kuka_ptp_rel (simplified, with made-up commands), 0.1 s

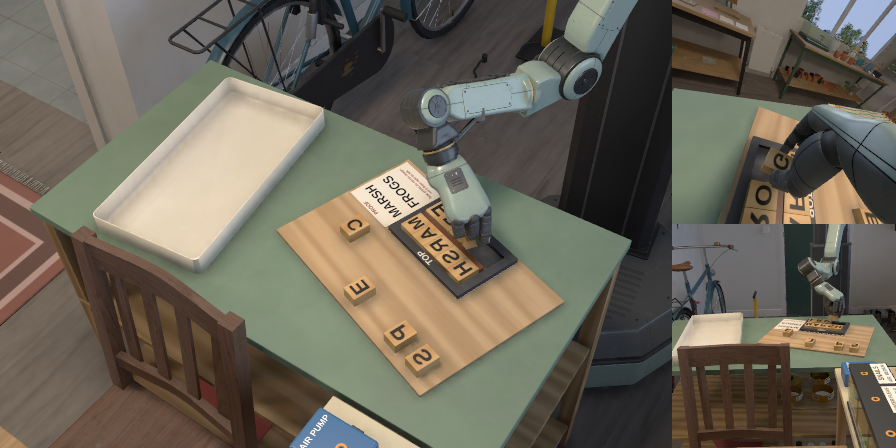R joints 32 22 85 38 -104 -66, 566 -155 883, -12 10 -99, 69 73 -1, 18, tips 20 31 149, 20 81 150, 8 54 76, -14 51 68. Torso joints 696. Camera 1613 183 2130, -57 -35 -75, -46 88 -6

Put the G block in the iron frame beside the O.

PTP_REL {A1 -0.69, A2 0.93, A3 -2.72, A4 0.60, A5 -1.01, A6 -3.23}
GRIP(2.1)
